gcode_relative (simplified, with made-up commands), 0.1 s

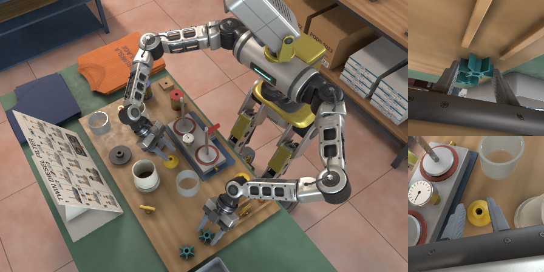R 468 -107 73, -24 62 -75, 93 37 0, 37. L 563 208 34, 65 2 -76, -3 100 0, 55. Base. Camera 849 550 1262, -37 -43 -82, -74 67 -2

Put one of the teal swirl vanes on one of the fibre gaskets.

T2 G91 G1 X0.0 Y0.0 Z6.0 A0.0 B0.0 C0.0 S49.2
